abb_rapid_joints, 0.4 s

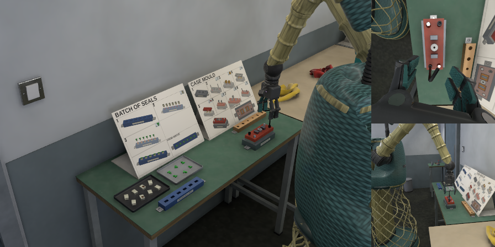R joints 135 -5 2 111 6 -25 87, 694 -171 146, 0 0 -100, 100 4 0, 72. Torso joints 707. Base. Camera -655 904 1058, 78 -37 -50, -43 -90 0
MoveAbsJ [135.4,-5.2,1.7,110.6,6.0,-24.8,87.1], vmax, fine, tool0;
g_MoveTo 72.0;
Set_torso [707.0];
Set_base [0.0,0.0,0.0];

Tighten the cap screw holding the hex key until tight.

MoveAbsJ [134.7,3.3,8.3,110.7,-19.2,-25.8,53.2], vmax, fine, tool0;
